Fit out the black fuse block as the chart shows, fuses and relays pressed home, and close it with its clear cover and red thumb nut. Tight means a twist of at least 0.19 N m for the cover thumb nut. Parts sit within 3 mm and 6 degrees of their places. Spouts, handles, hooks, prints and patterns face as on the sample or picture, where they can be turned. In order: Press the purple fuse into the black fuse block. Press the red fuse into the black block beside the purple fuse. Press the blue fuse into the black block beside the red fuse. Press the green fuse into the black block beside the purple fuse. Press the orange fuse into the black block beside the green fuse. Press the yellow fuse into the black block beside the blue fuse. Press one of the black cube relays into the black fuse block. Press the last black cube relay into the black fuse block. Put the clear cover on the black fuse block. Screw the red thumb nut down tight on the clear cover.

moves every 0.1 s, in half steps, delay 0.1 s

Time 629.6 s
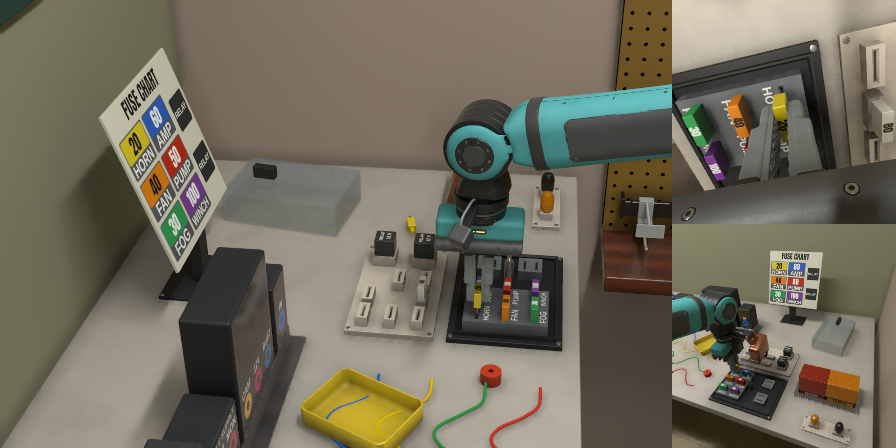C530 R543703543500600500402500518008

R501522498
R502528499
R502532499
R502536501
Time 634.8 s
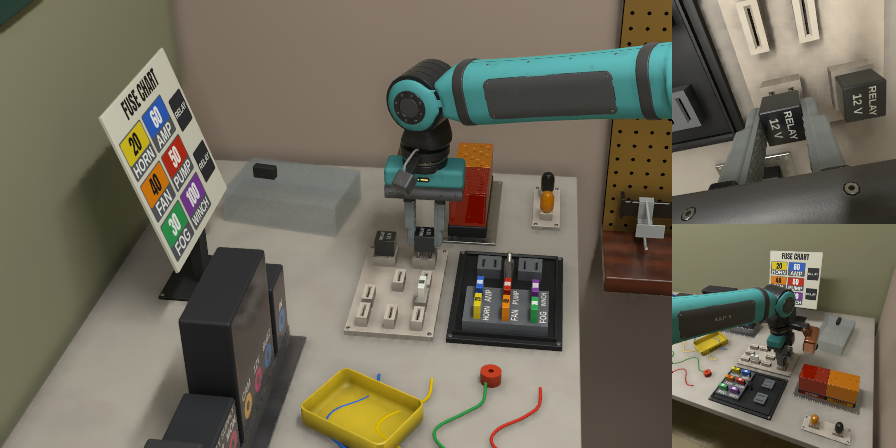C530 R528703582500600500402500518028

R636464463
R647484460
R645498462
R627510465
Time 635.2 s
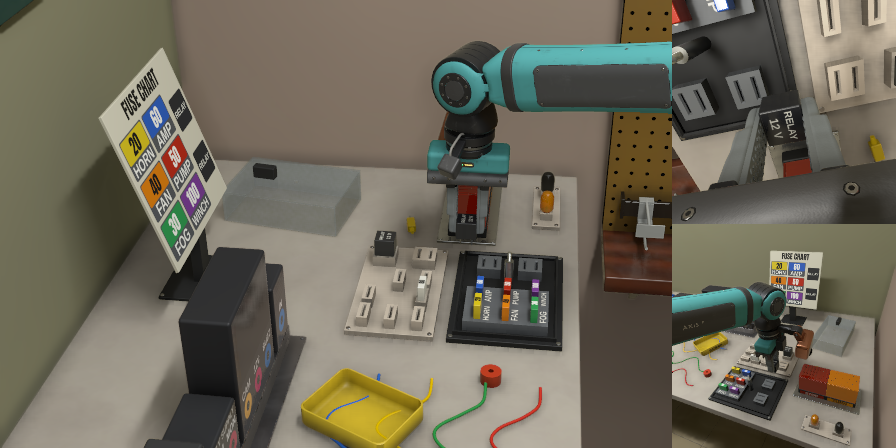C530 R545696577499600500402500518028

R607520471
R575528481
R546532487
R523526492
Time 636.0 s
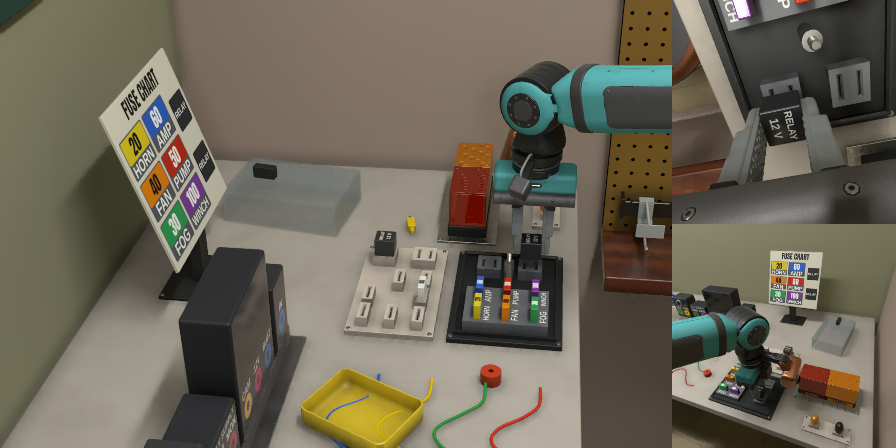C530 R565702572500600500402500518028

R502502501
R502508501
R502516501
R502524501
R501534498
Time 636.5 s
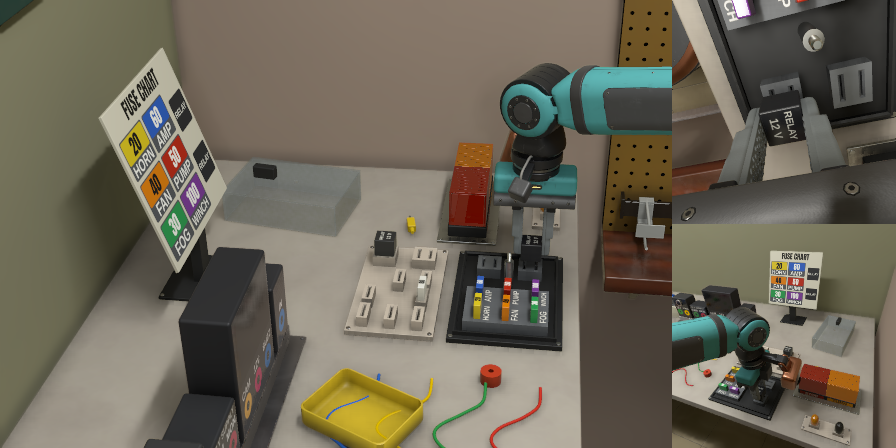C530 R565703572500600500402500518028

R501544498
R502554499
R502554501
R502544501
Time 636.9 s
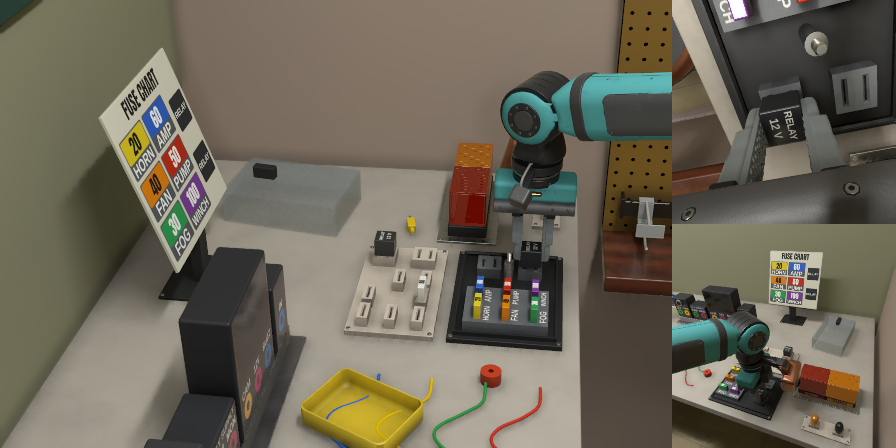C530 R565705572500600500402500518028

R502528501
R502524501
hold
hold
hold
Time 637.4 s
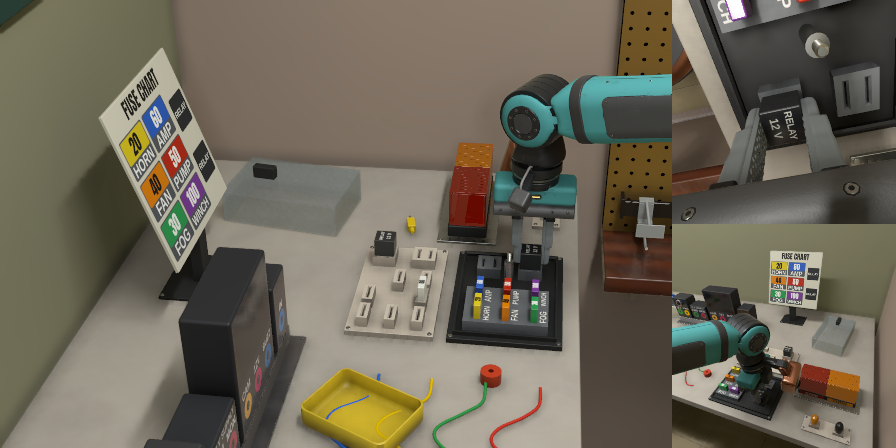C530 R565707572500600500402500518028

R502510501
R502498501
R502494501
hold
hold
hold
hold
R502494501500500500514
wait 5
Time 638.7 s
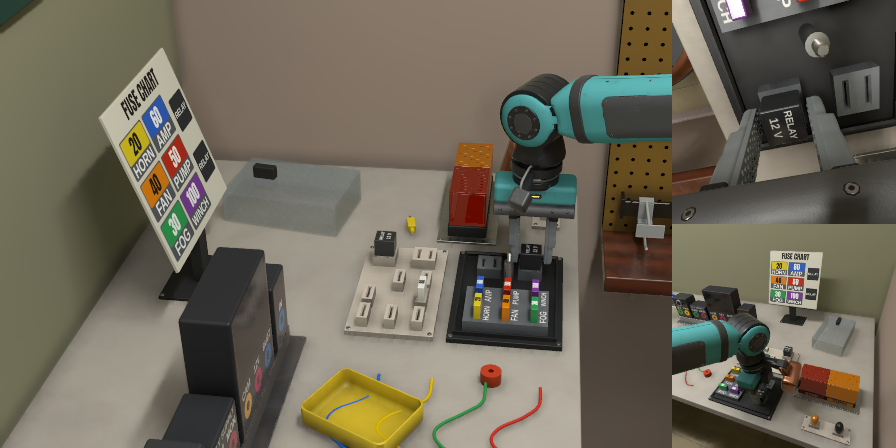C530 R565706572500600500402500518042

R501486498
R498470499
R478454504
R442448512
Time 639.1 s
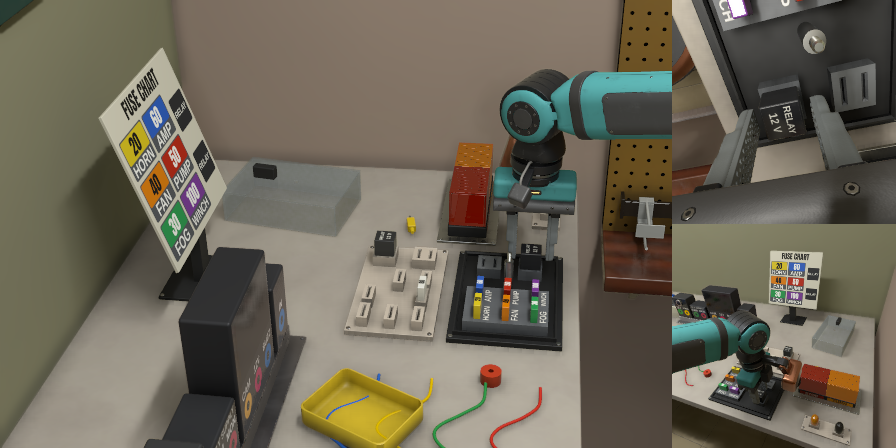C530 R565704572500600500402500518042

R404456521
R372470529
R357484532
R348492534
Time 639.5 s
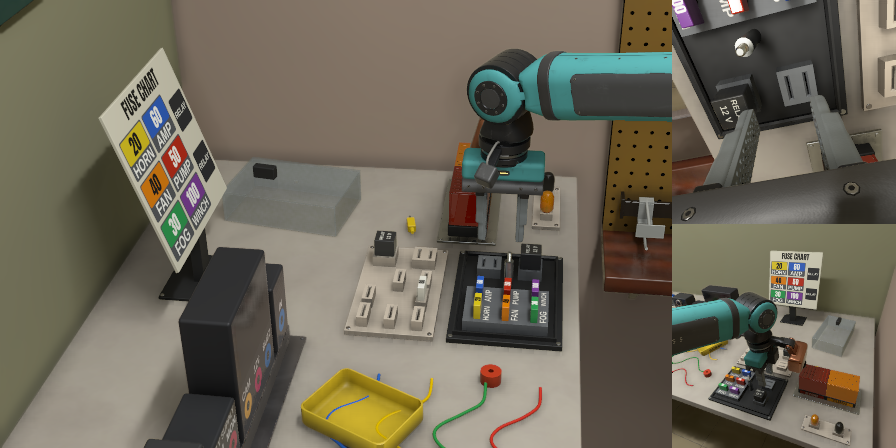C530 R552698576500600500402500518042

R348496534
R352498533
R366500529
R384502526
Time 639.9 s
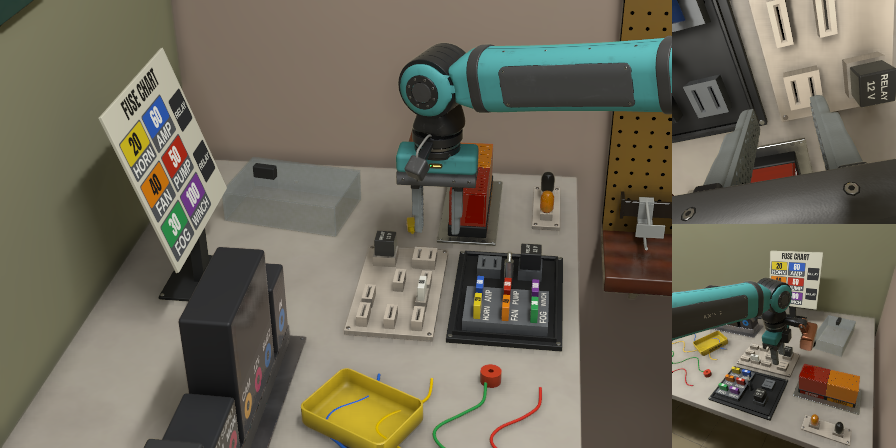C530 R529697581500600500402500518042

R406506520
R431510515
R455512510
hold
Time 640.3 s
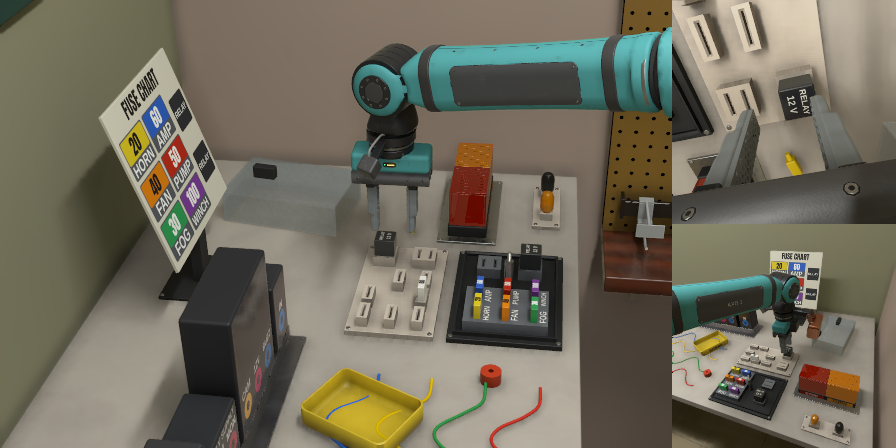C530 R516698584500600500402500518042

hold
hold
hold
R501514498
R501528498
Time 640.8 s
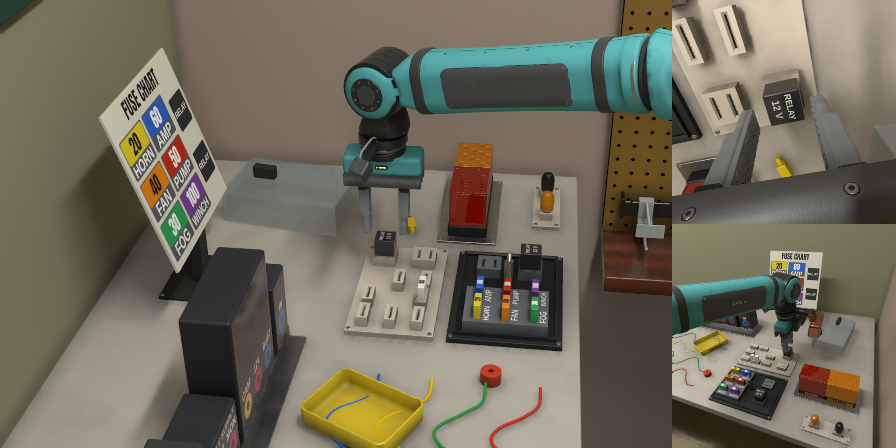C530 R513700585500600500402500518042

R501538498
R501538498
R501526498
hold
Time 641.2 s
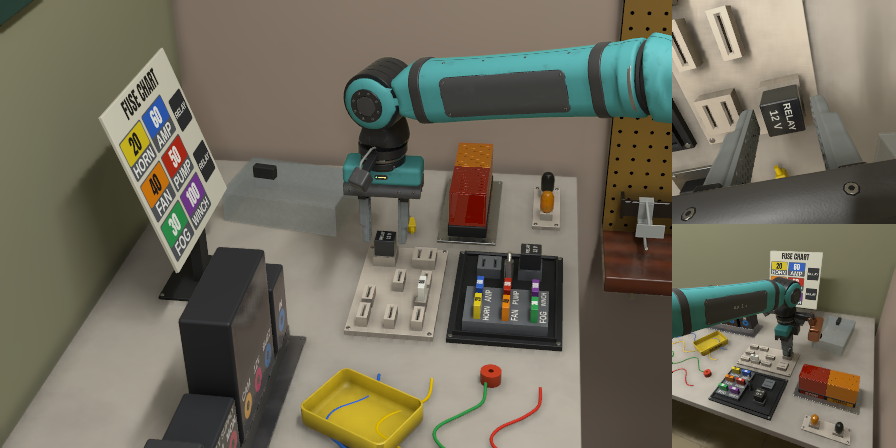C530 R513704585500600500402500518042

hold
R502500499500500500460
R502498499500500500460
R502498499500500500469
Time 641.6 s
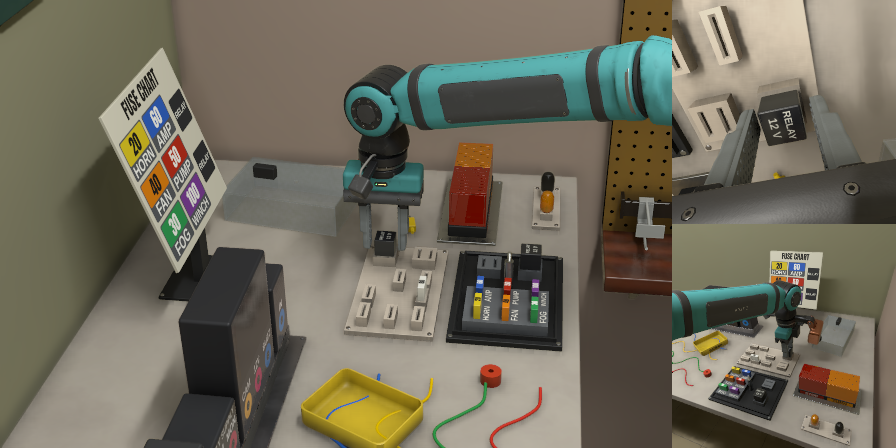C530 R513706585500600500402500518031

hold
R501496498
R501478498
R507458496
R536440490
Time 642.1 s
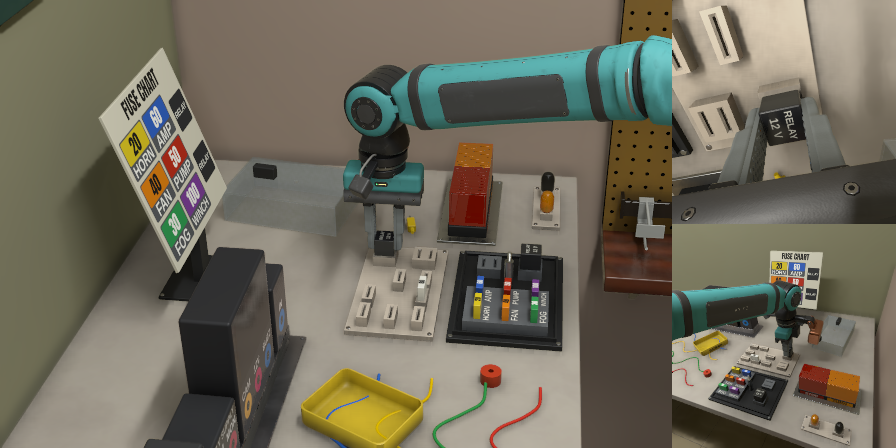C530 R513706585500600500402500518028

R571434479
R609448470
R636466463
R645484462
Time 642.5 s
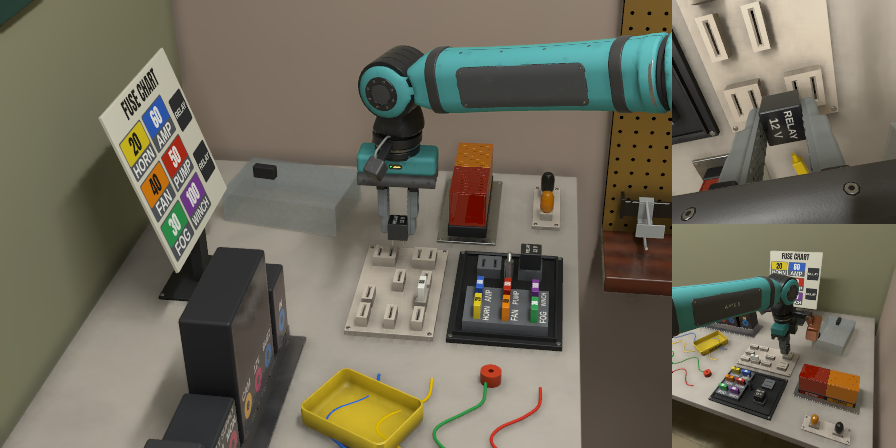C530 R520698583500600500402500518028

R645498462
R627510465
R607520471
R575528479
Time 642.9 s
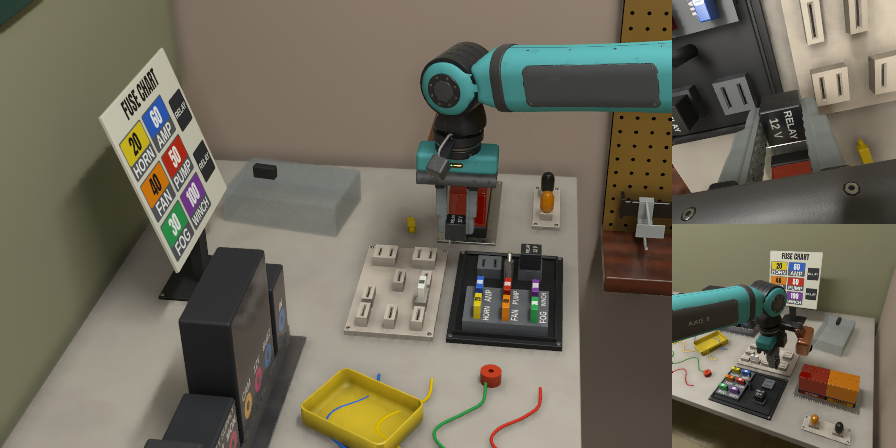C530 R541697577499600500402499518028

R546532487
R525524493
hold
R504506499
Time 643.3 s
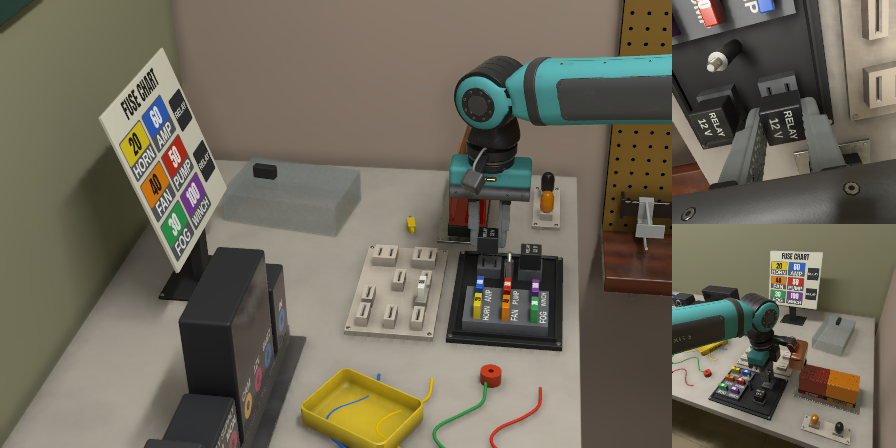C530 R550701575500600500402500518028

hold
hold
R501498498
hold
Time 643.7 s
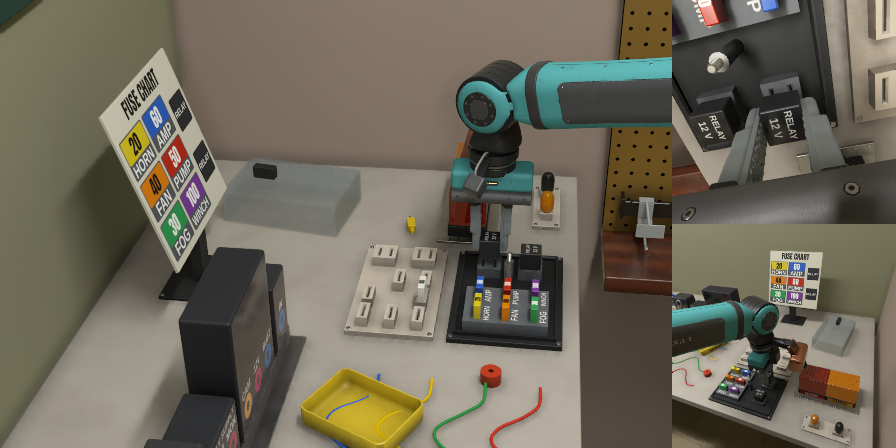C530 R551702575500600500402500518028

R502502499
R502508499
R502516499
R501522498
R501534498
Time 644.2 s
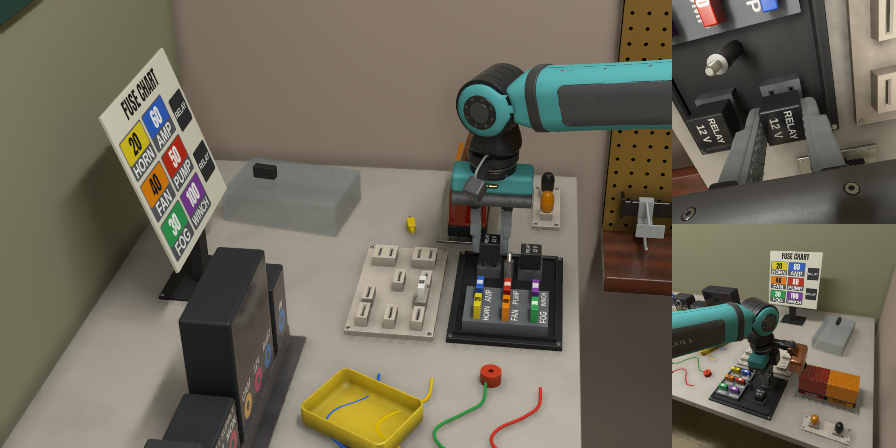C530 R551703575500600500402500518028

R501542498
R502552501
R502554501
R502544501
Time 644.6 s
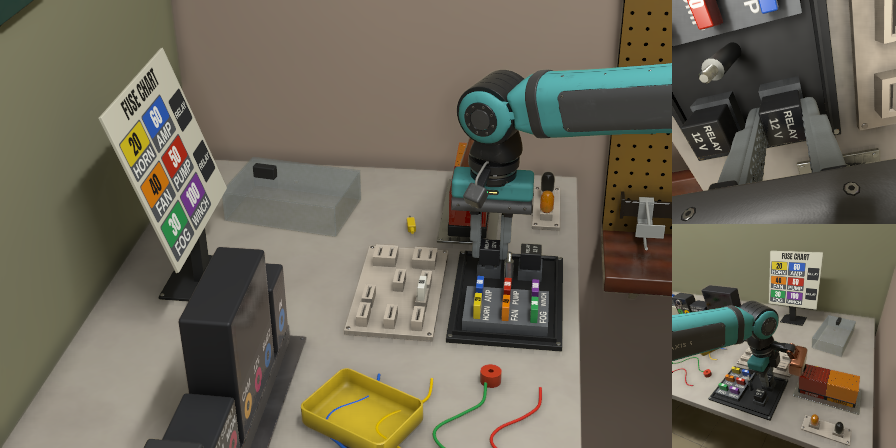C530 R551706575499600501402499518028

R500524500
R501510498
R501498498
R502494499
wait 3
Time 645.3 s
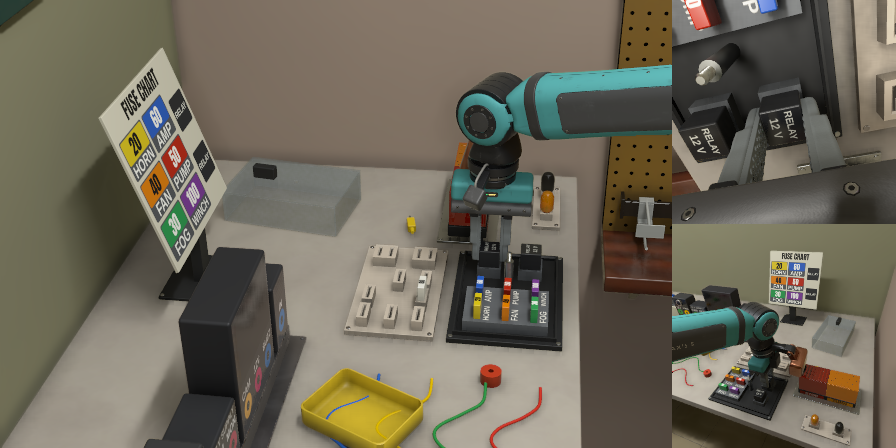C530 R551706575500600500402500518028

hold
R501494498500500500514
hold
hold
hold
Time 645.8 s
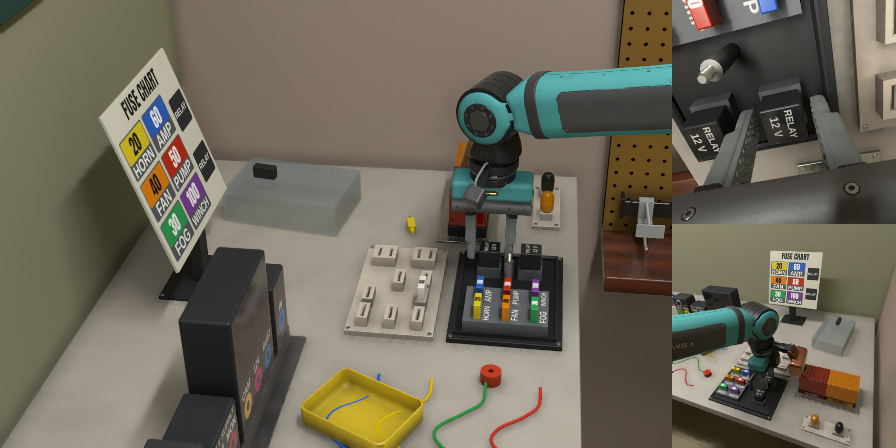C530 R551706575500600500402500518042

R502490501
R502472501
R492448506
R474428517500498500500
R445422536500492500500
